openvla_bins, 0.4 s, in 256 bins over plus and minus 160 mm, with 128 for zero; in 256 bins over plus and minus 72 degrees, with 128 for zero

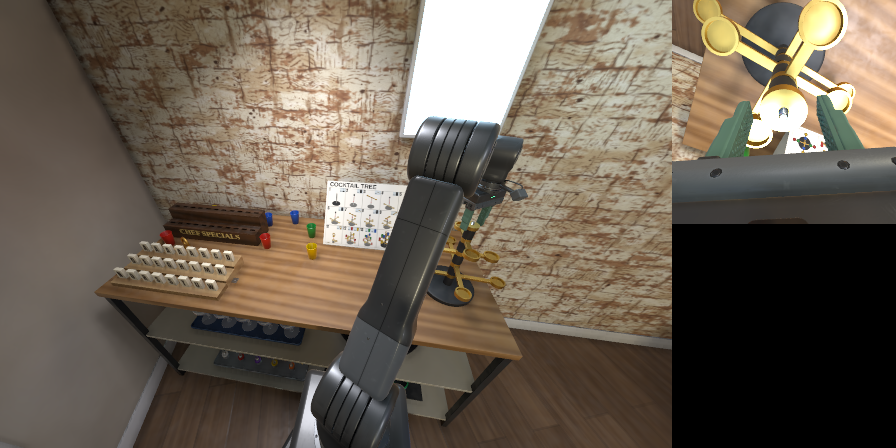R 429 -1 704, 0 82 57, -93 21 -30, 58. Base. Head 9 36. Camera 1487, 0 -81 -58

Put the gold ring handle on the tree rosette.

128 122 124 128 128 128 135 128 128 128 128 128
